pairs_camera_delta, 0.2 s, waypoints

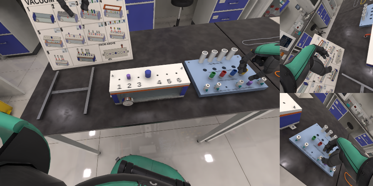R 383 -70 410, 6 56 82, -30 -78 55, 23, tips 15 28 125, 24 65 126, 6 66 126, -10 40 66, -21 39 60. L -202 -272 371, 6 56 83, -60 68 -42, 36, tips 15 -21 124, 24 -72 125, 7 -73 125, -10 -40 66, -22 -39 59. Base. Head 17 46. Camera 1231, -5 -56 -83

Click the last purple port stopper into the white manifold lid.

R: position x=+52 y=+18 z=+27 rotation rx=+0.3 ry=-0.6 rz=-1.0 grip=+1 thumb thumb_x=+0 thumb_y=+0 thumb_z=+0 index index_x=+0 index_y=+1 index_z=+0 middle middle_x=+0 middle_y=+0 middle_z=+0 ring ring_x=+0 ring_y=+0 ring_z=+0 little little_x=+1 little_y=+0 little_z=+0 | L: position x=+0 y=+0 z=+0 grip=-1 thumb thumb_x=+0 thumb_y=+0 thumb_z=+0 index index_x=+0 index_y=+0 index_z=+0 middle middle_x=+0 middle_y=+0 middle_z=+0 ring ring_x=+0 ring_y=+0 ring_z=+0 little little_x=+0 little_y=+0 little_z=+0 | base forward=+0 left=+0 turn_left=+0.0
